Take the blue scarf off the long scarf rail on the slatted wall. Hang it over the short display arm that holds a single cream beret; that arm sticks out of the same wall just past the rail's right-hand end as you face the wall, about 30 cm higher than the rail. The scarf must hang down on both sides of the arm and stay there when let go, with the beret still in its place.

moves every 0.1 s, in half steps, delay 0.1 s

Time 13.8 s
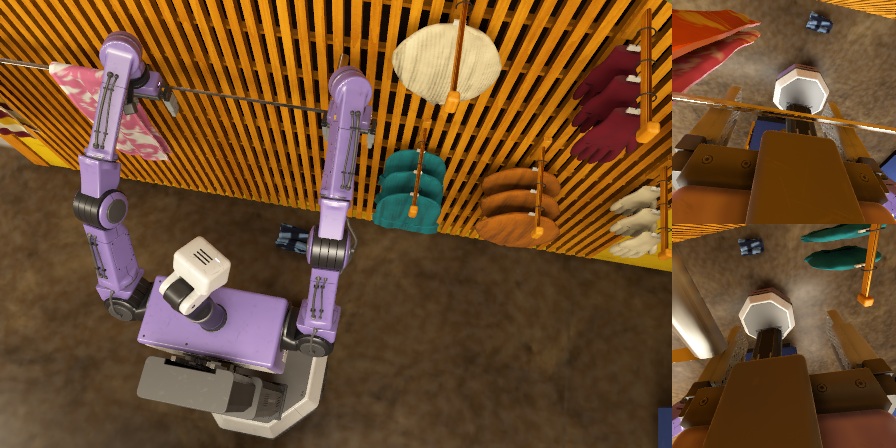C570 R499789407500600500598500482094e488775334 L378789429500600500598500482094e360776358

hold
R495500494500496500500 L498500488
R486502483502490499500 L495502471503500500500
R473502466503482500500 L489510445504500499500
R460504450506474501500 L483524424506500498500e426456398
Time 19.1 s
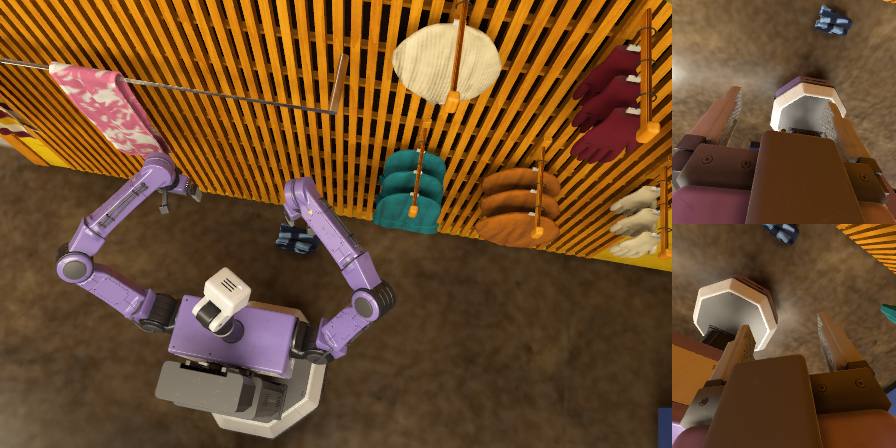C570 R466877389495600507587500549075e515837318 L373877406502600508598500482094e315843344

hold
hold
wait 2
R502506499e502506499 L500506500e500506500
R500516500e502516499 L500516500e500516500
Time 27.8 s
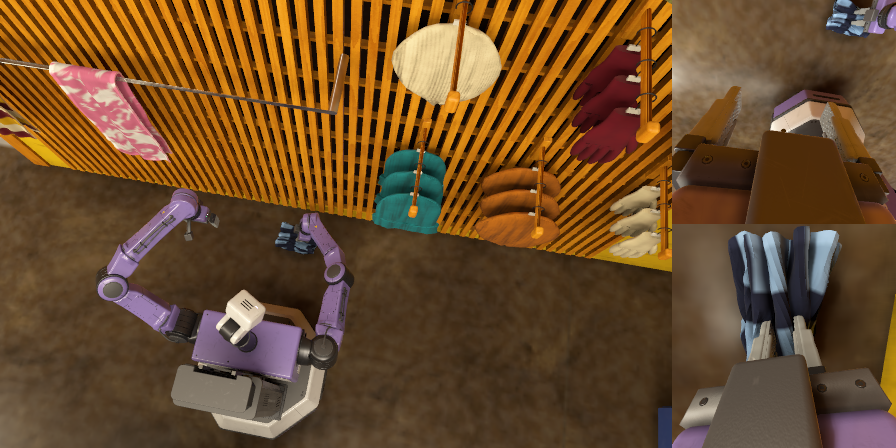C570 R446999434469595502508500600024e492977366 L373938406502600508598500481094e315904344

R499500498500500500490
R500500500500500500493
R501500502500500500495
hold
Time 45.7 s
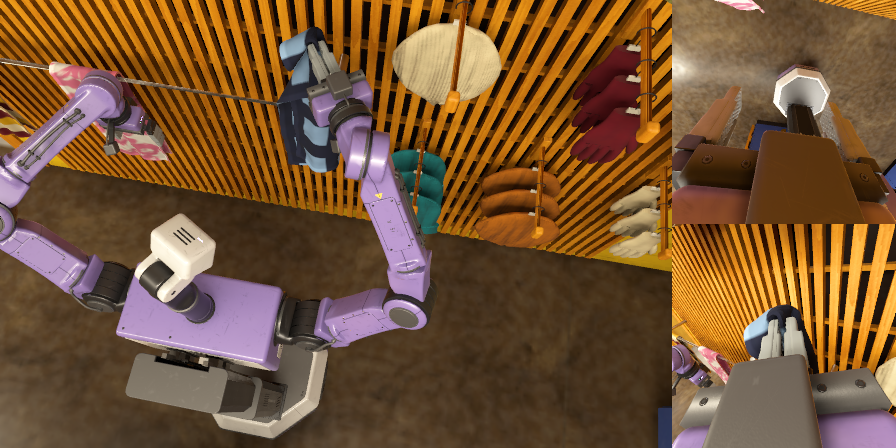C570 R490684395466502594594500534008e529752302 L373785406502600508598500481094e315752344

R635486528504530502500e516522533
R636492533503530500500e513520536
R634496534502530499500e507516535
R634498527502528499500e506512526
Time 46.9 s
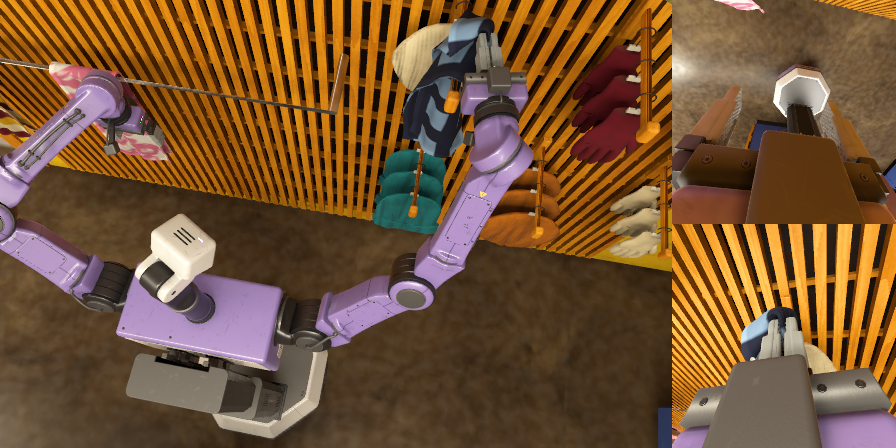C570 R560686397500505600600500500007e530755311 L373785406502600508598500482094e315752344

R577590485469502499500
R548596490464502500500
R523596494464502500500
R505596496462502500500
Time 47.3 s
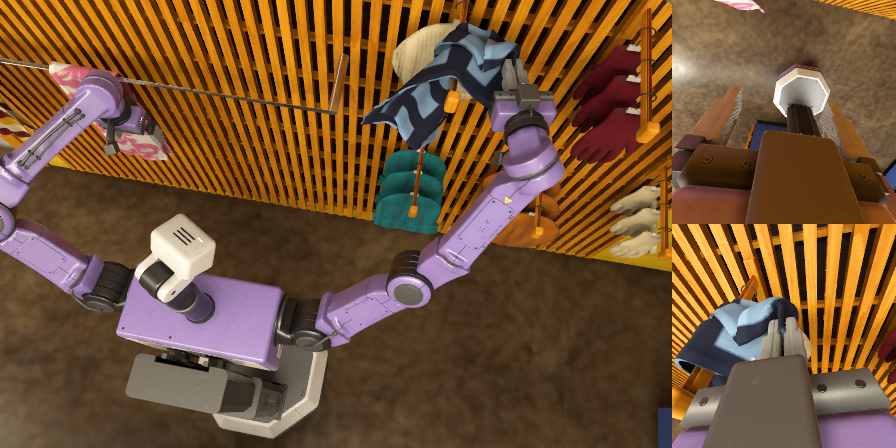C570 R570700395500521598600500500007e530755312 L373785406502600508598500481094e315752344

R498596497462500500500
R496594495462500500500
R496594495462500500500
R496592495462500500500
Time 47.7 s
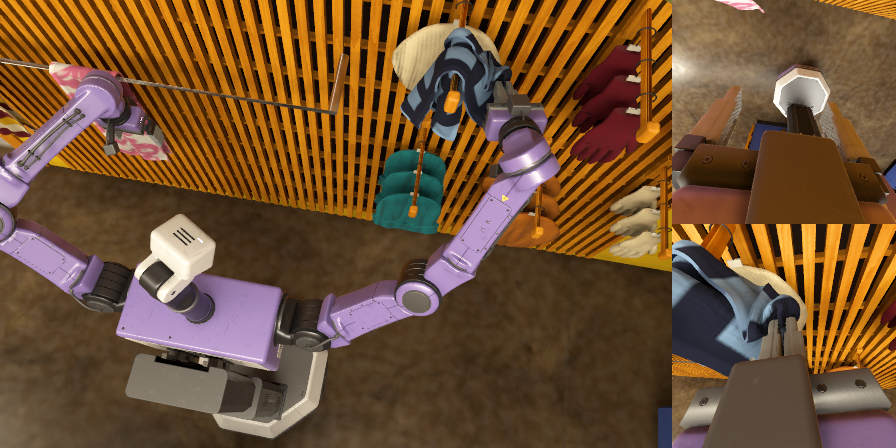C570 R570716395501543590600500499007e534759309 L373785406502600508598500481094e315752344

R496588495464500500500
R498576497469500499500
R498560497474500500500
R498536497
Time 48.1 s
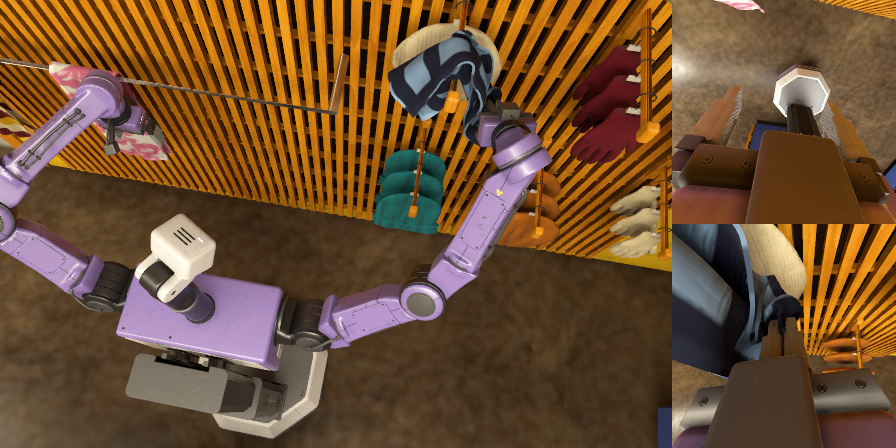C570 R570733394501562579600500499007e537763307 L373785406502600508598500481094e315752344

hold
hold
hold
hold
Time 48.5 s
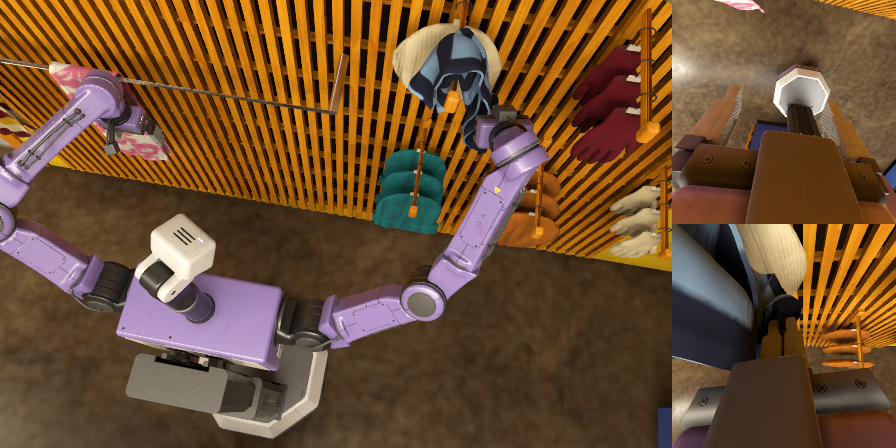C570 R569735394501564577600500499007e538763307 L373785406502600508598500481094e315752344

hold
hold
R500500500
hold
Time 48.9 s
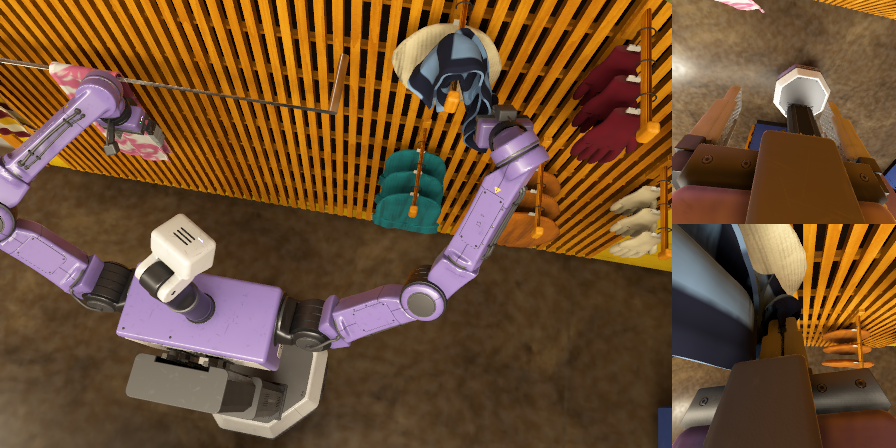C570 R569735394500564577600500499007e538763307 L373785406502600508598500481094e315752344

hold
hold
hold
hold
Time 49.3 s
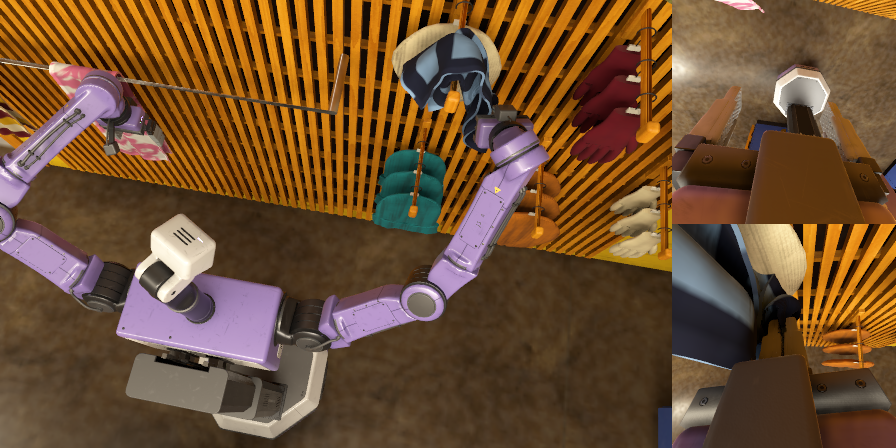C570 R569735394500564577600500499007e538763307 L373785406502600508598500481094e315752344

hold
hold
hold
hold
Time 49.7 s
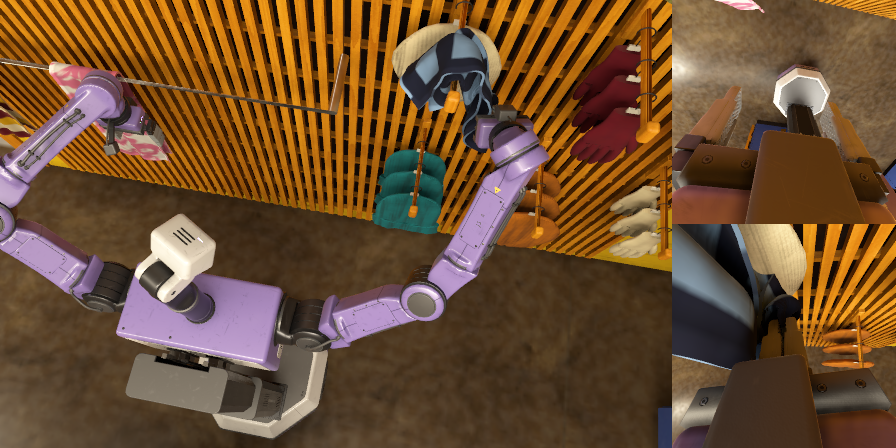C570 R569735394500564577600500499007e538763307 L373785406502600508598500481094e315752344

hold
hold
hold
hold
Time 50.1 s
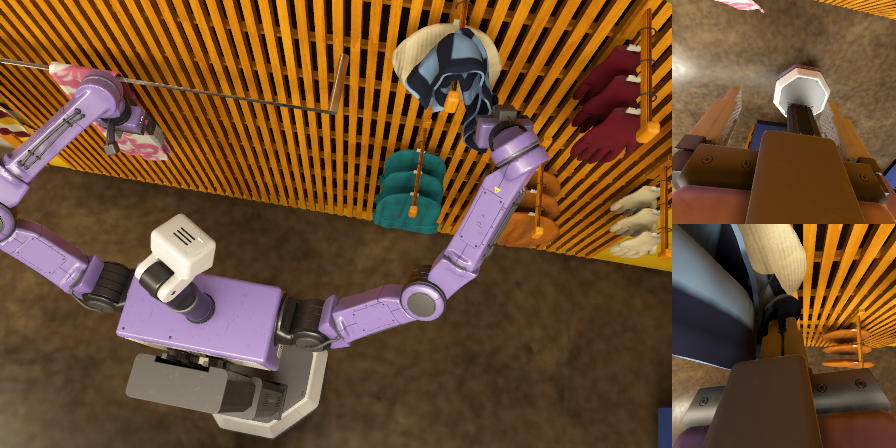C570 R569735394500564577600500499007e538763307 L373785406502600508598500481094e315752344

hold
hold
hold
hold
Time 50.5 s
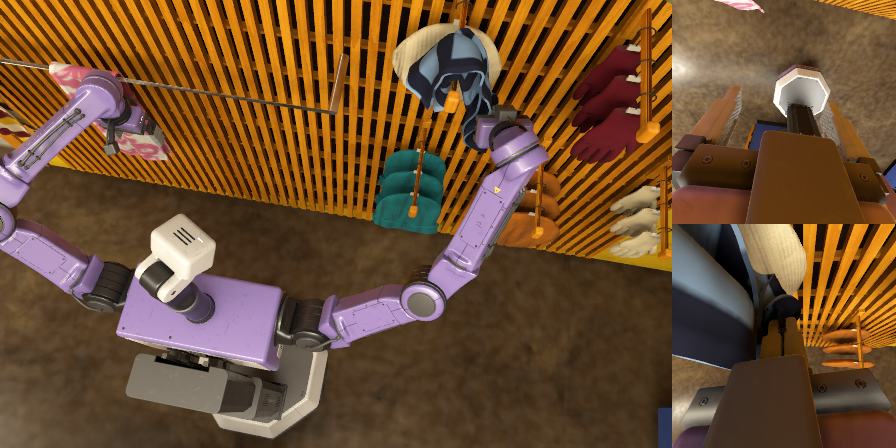C570 R569735394500564577600500499007e538763307 L373785406502600508598500481094e315752344

hold
hold
hold
hold
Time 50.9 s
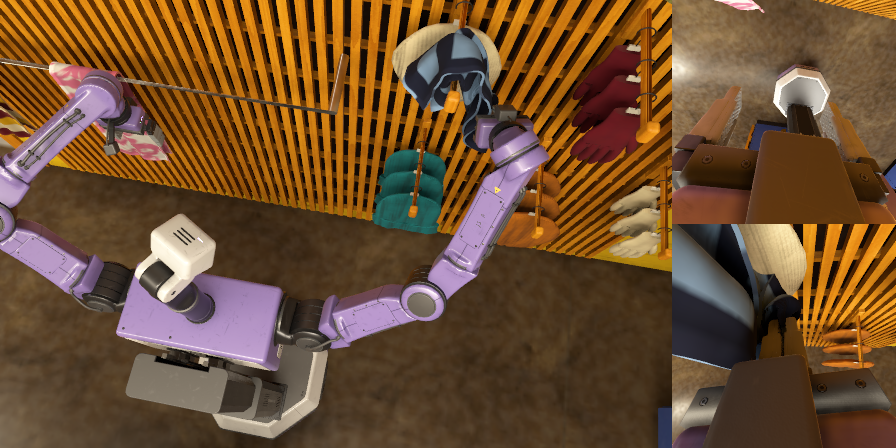C570 R569735394500564577600500499007e538763307 L373785406502600508598500481094e315752344

hold
hold
hold
hold
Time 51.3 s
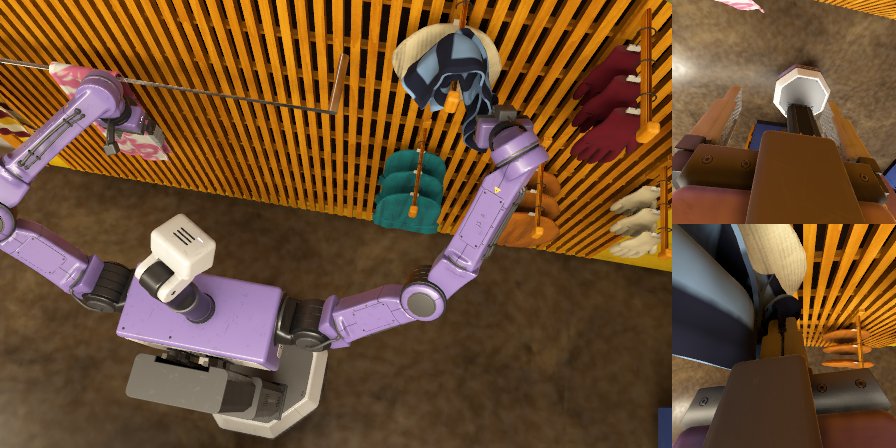C570 R569735394500564577600500499007e538763307 L373785406502600508598500481094e315752344

hold
hold
hold
hold
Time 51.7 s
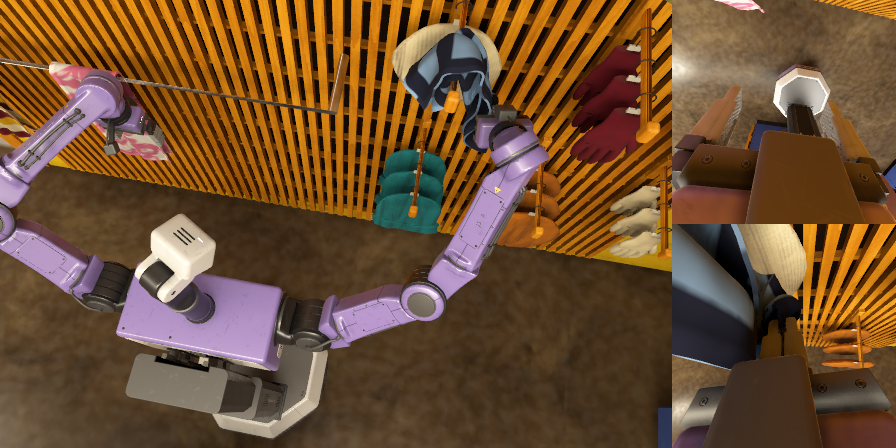C570 R569735394500564577600500499007e538763307 L373785406502600508598500481094e315752344

hold
hold
hold
hold
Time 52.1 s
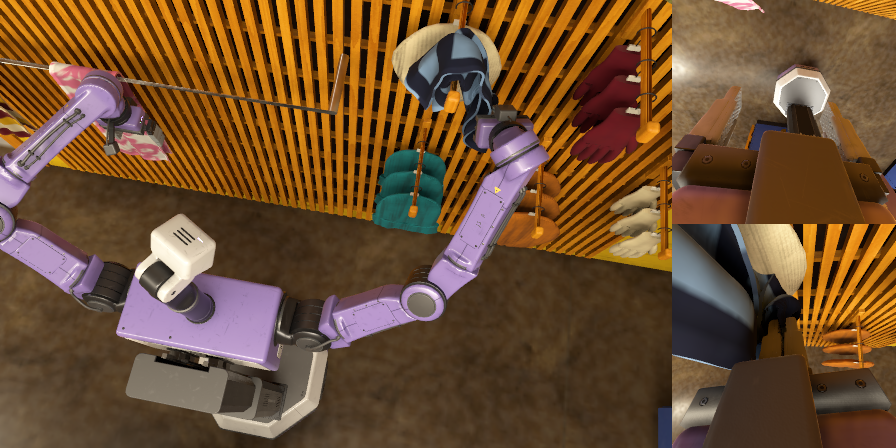C570 R569735394500564577600500499007e538763307 L373785406502600508598500481094e315752344

hold
hold
hold
hold
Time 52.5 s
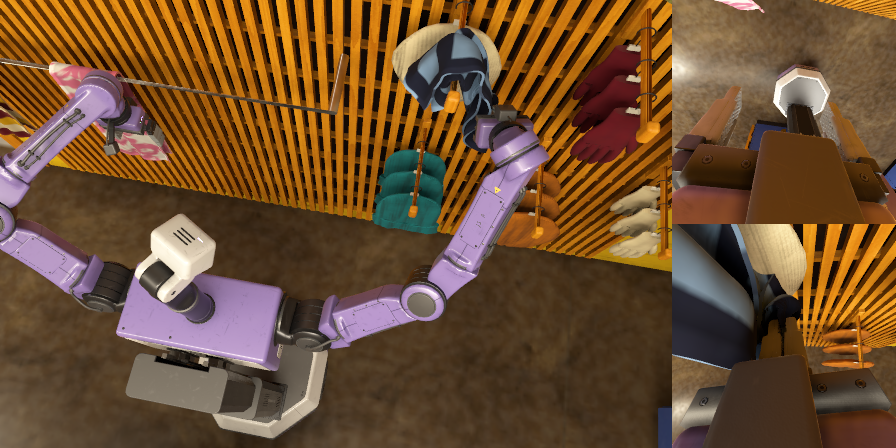C570 R569735394500564577600500499007e538763307 L373785406502600508598500481094e315752344

hold
hold
hold
R500500500500500500535
hold
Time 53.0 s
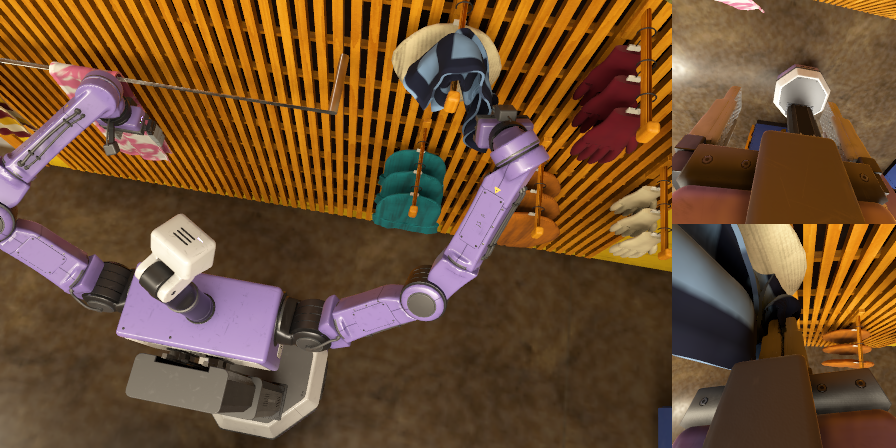C570 R569735394500564577600500499007e538763307 L373785406502600508598500481094e315752344

hold
hold
hold
R503494490
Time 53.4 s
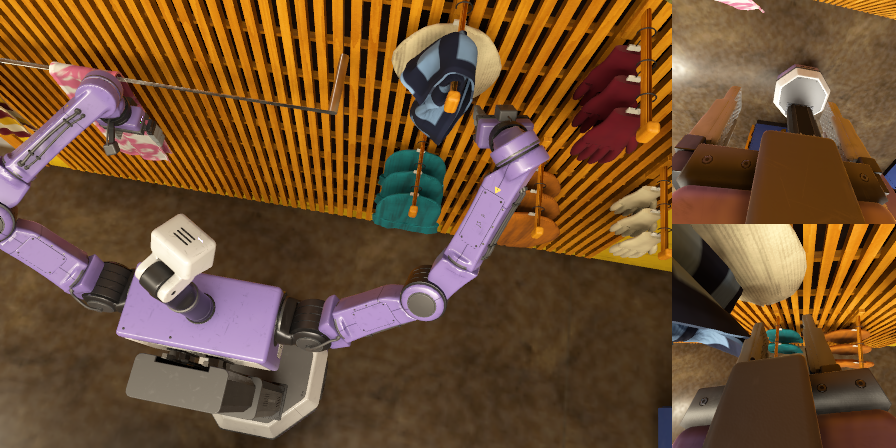C570 R570735394500564577600500499042e538763307 L373785406502600508598500481094e315752344

R504486476
R509476457
R512468442
R516460426
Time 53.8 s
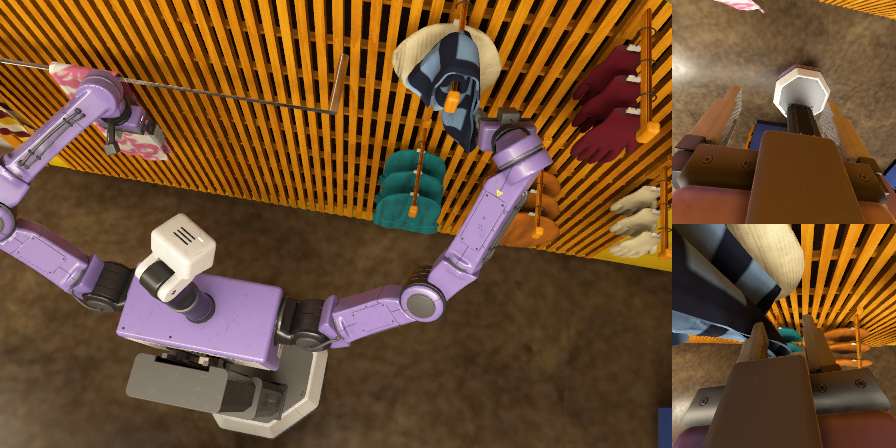C570 R571732389500564577600500499042e537761305 L373785406502600508598500481094e315752344

R518456417
R517454415
R516458421
R515464435
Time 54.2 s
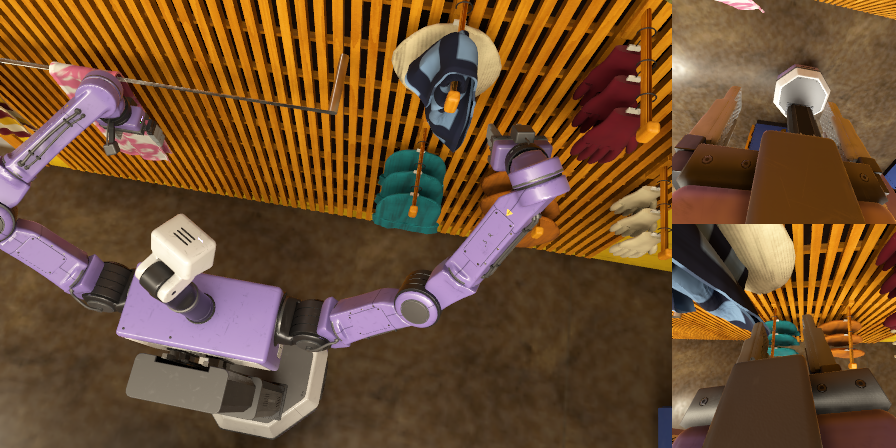C570 R573725377500564577600500499042e534757303 L373785406502600508598500481094e315752344

R511472450497500500500e436450551
R505482468499500498500e436458564
R499490486e454474549
hold
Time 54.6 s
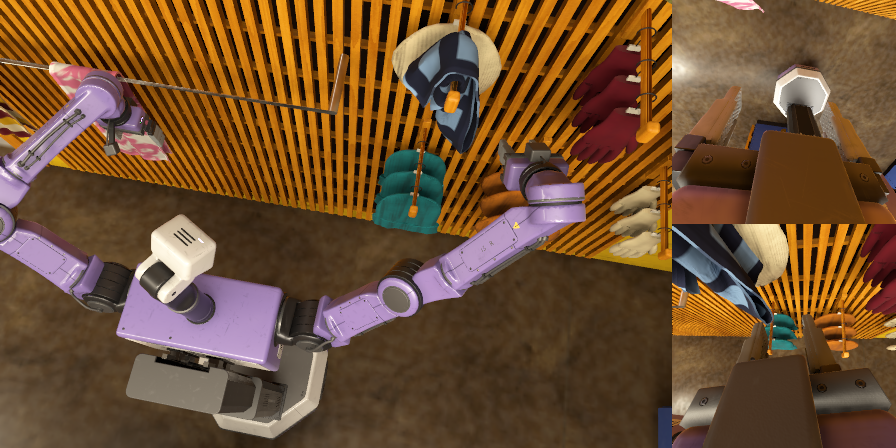C570 R576720366500564577600500500042e524749309 L373785406502600509598500481094e315752344

hold
hold
hold
hold
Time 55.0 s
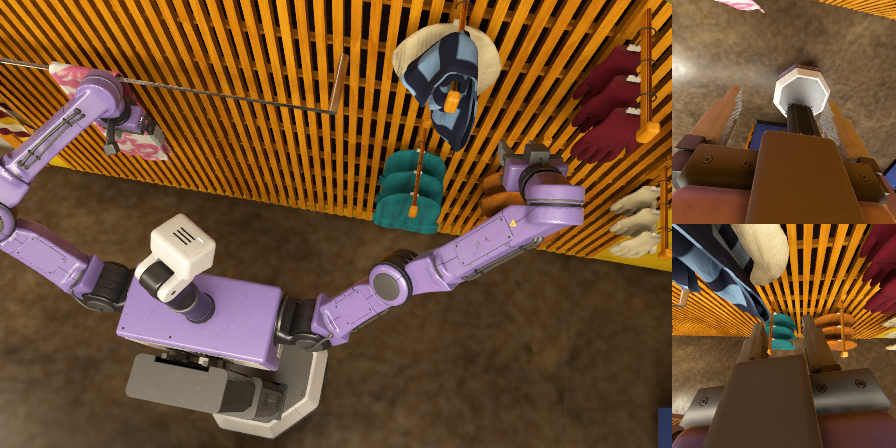C570 R575719366501564577600499500042e522748311 L373785406502600508598500481094e315752344

hold
hold
hold
hold
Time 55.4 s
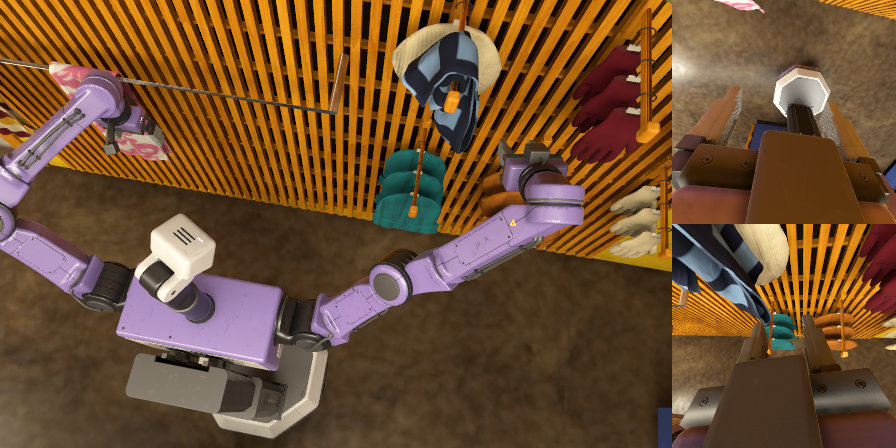C570 R575719366501564577600499500042e522748311 L373785406502600508598500481094e315752344

hold
hold
hold
hold
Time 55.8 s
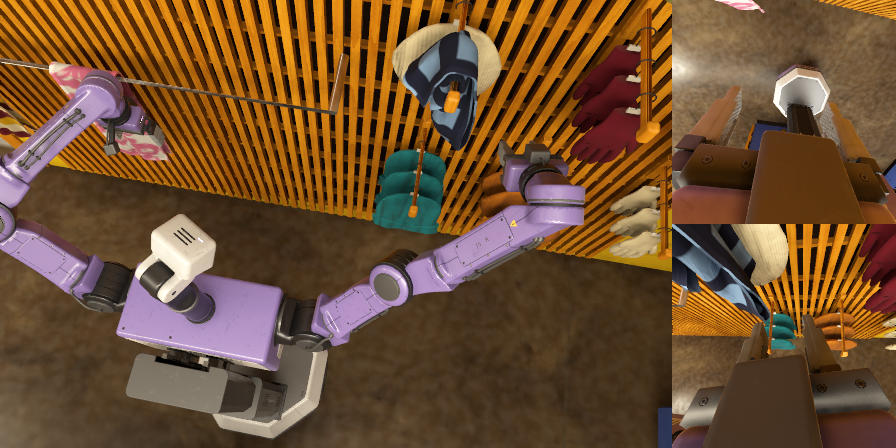C570 R575720366501564577600499500042e522748311 L373785406502600508598500481094e315752344

hold
hold
hold
hold
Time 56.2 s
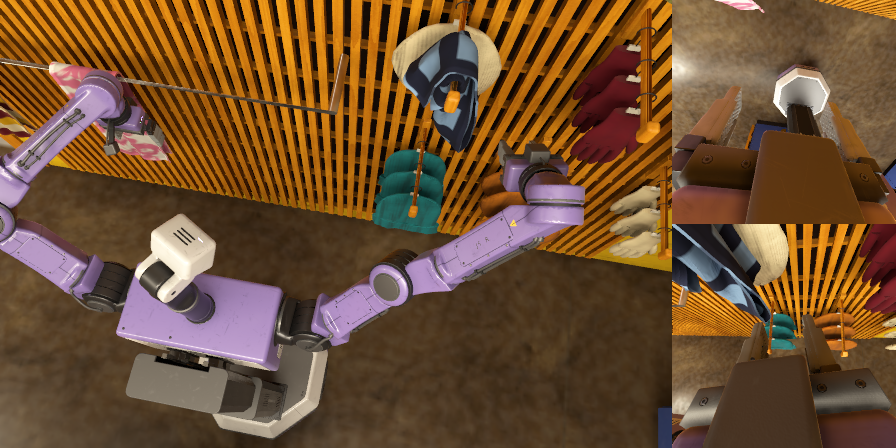C570 R575720366501564577600499500042e522748311 L373785406502600508598500481094e315752344

hold
hold
hold
hold
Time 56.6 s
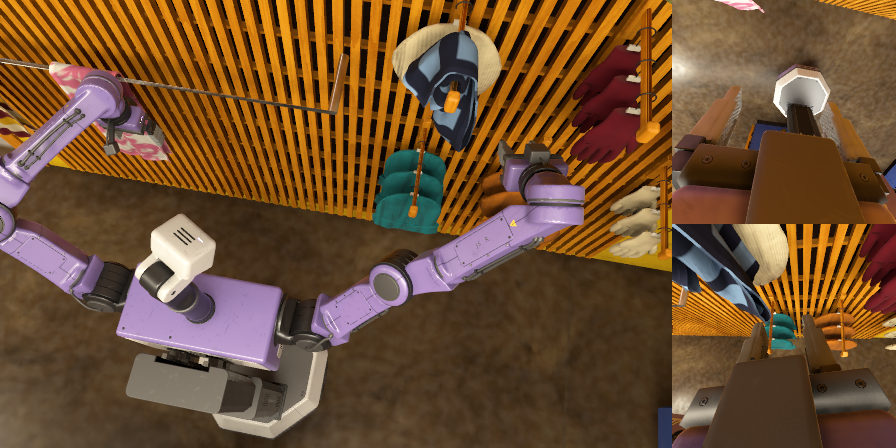C570 R575720366501564577600499500042e522748311 L373785406502600508598500481094e315752344

hold
hold
hold
hold
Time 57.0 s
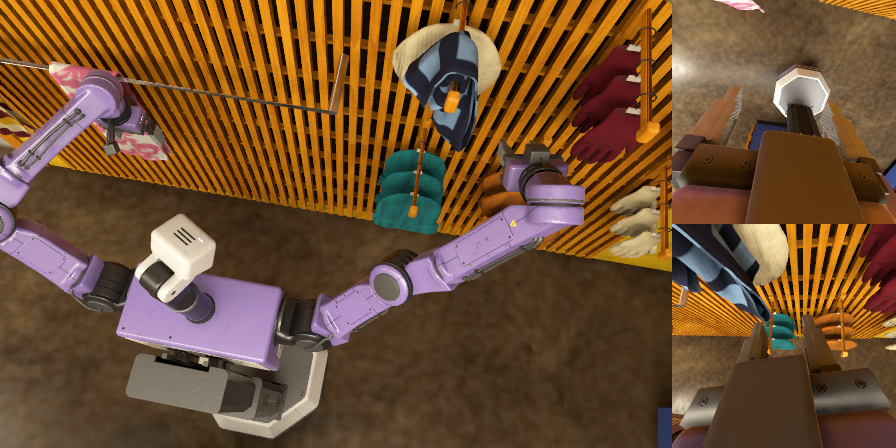C570 R575720366501564577600499500042e522748311 L373785406502600508598500481094e315752344

done
